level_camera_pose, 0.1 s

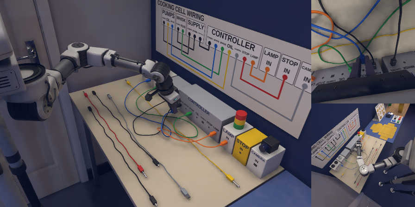R 83 660 932, 29 94 18, -52 -1 85, 13. Base. Camera 715, 0 56 83, 100 0 0
R521665483529594518448499585013 B500500500

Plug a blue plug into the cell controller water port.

R521665483529594518448499585000
